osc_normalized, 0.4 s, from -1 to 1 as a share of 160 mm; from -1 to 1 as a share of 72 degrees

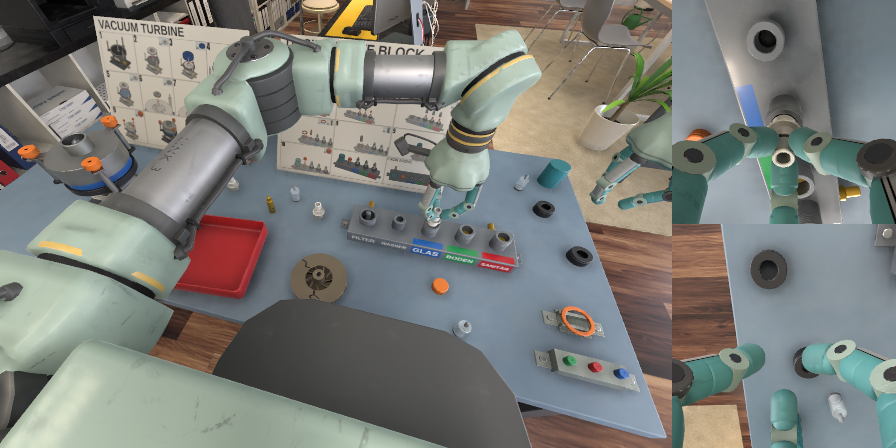R 546 -371 133, 0 0 -100, 53 85 0, 28, tips 0 -22 146, 19 11 146, -19 11 146. L 467 -83 97, -2 -1 -100, 95 31 -2, 8, tips 0 12 146, 11 -6 146, -10 -6 146. Base. Head 14 52. Camera 100 16 486, 59 15 -79, 25 -97 0

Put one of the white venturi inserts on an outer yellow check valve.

[0.000, 0.000, 0.000, 0.000, 0.000, 0.000, 0.61, 0.000, 0.000, 0.000, 0.000, 0.000, 0.000, 0.000, 0.000, 0.000, 0.000, -0.003, -0.052, 0.000, 0.000, 0.000, 1.00, 0.000, 0.000, 0.000, 0.000, 0.000, 0.000, 0.000, 0.000, 0.000, 0.000, 0.000, 0.000, 0.000, 0.000]
